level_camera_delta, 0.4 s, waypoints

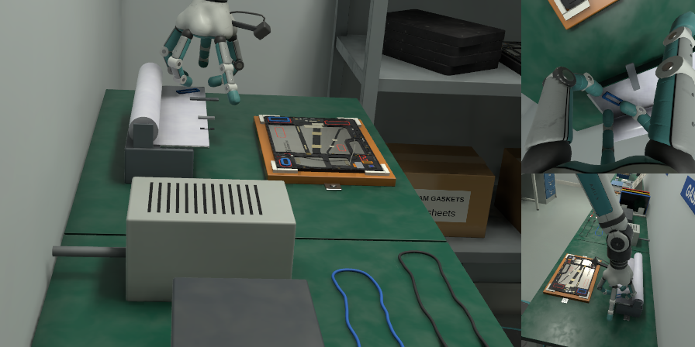R -83 415 1442, -12 99 -3, -95 -13 -29, 37, tips 0 -26 133, 110 -35 132, 16 22 133, -15 21 132, -112 -36 130. Base. Camera 488, 2 37 93, 100 -6 0

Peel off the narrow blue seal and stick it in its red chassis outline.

R507497514506463487501i504498496m500500500r500500500l499499499
